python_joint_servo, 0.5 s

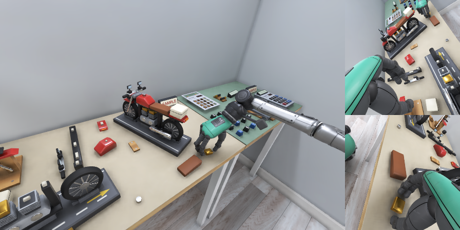R joints 94 57 -83 72 123 -80 -85, 571 -283 15, 0 3 -100, -8 100 3, 44, tips 15 17 124, 23 76 126, 6 76 125, -10 40 66, -21 39 59. L joints 120 79 -69 104 118 -88 -22, 466 301 289, 0 0 -100, -57 82 0, 38, tips 14 -20 124, 24 -73 125, 6 -73 125, -10 -40 66, -21 -39 59. Torso joints 131. Base. Camera 218 -24 423, 81 -24 -54, -24 -97 7
right.servo_j([1.642, 0.988, -1.441, 1.255, 2.148, -1.390, -1.480])
right.gripper.move(0.044)
right.move_thumb(0.015, 0.017, 0.124)
right.move_index(0.023, 0.076, 0.126)
right.move_middle(0.006, 0.076, 0.125)
right.move_ring(-0.010, 0.040, 0.066)
right.move_little(-0.021, 0.039, 0.059)
left.servo_j([2.094, 1.386, -1.205, 1.822, 2.057, -1.542, -0.376])
left.gripper.move(0.038)
left.move_thumb(0.014, -0.020, 0.124)
left.move_index(0.024, -0.073, 0.125)
left.move_middle(0.006, -0.073, 0.125)
left.move_ring(-0.010, -0.040, 0.066)
left.move_little(-0.021, -0.039, 0.059)
torso.move(0.131)
base.move(0.000, 0.000, 0.000)

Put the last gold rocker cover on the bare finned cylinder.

right.servo_j([1.638, 0.986, -1.442, 1.253, 2.148, -1.387, -1.482])
right.gripper.move(0.033)
right.move_thumb(0.015, 0.022, 0.124)
right.move_index(0.023, 0.070, 0.126)
right.move_middle(0.006, 0.071, 0.125)
right.move_ring(-0.010, 0.040, 0.065)
right.move_little(-0.021, 0.038, 0.059)
left.servo_j([2.093, 1.385, -1.205, 1.820, 2.056, -1.542, -0.376])
left.gripper.move(0.037)
left.move_index(0.024, -0.072, 0.125)
